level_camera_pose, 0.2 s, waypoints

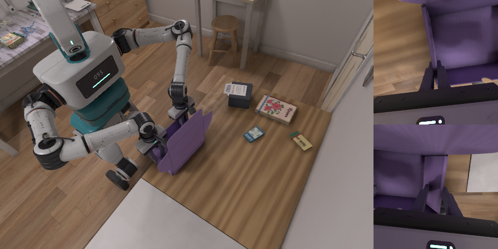R -215 889 477, 1 100 0, -69 1 -73, 38. L -100 918 660, 0 100 0, -67 0 -75, 9. Base. Camera 1728, -8 81 59, 100 10 0
R446722369501600500431501427038 L475730415500600500433500425009 B500500500

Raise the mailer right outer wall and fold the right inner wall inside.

R446723369500600500431500427038 L474731415500600501432501426006
